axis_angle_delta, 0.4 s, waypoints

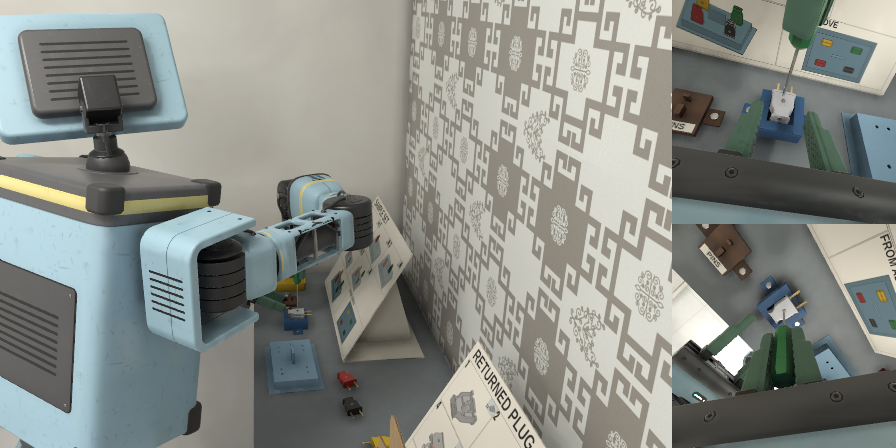R 525 -33 143, 0 0 -100, 29 -96 0, 18. L 494 1 66, 57 -68 -47, -77 -64 0, 43. Base. Camera -632 -897 812, 79 51 -35, 55 -84 1

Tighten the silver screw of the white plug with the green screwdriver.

right position: -0.3 0.1 -0.2; rotation: 0.00 0.02 1.00 18.2; gripper: 0.0
base: 0.0 0.0 0.0
